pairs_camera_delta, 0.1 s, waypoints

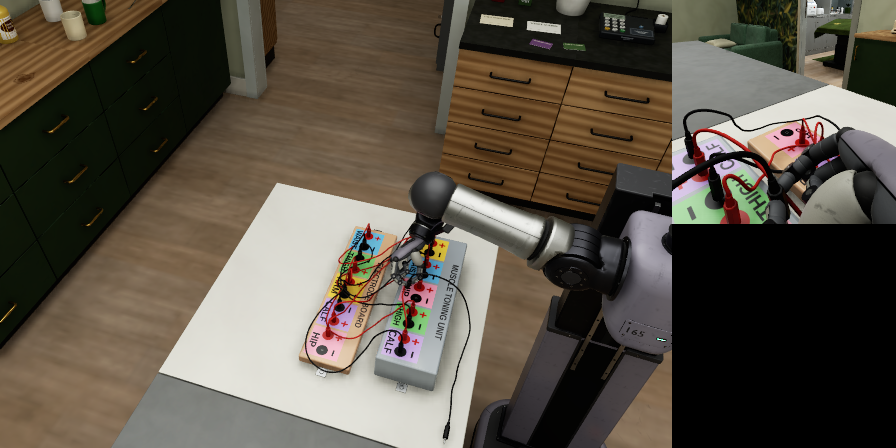R 171 145 1375, 13 99 -7, -98 12 -14, 2, tips 13 28 91, 15 47 93, 6 38 52, -9 37 47. Base. Camera 1185, 1 -72 -69

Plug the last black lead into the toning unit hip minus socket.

position x=+4 y=+14 z=+5 rotation rx=+0.2 ry=+0.0 rz=-0.2 grip=-2 thumb thumb_x=+4 thumb_y=+15 thumb_z=-7 index index_x=+3 index_y=-14 index_z=-9 middle middle_x=+0 middle_y=+0 middle_z=+0 ring ring_x=+0 ring_y=+0 ring_z=-1 | base forward=+0 left=+0 turn_left=+0.0
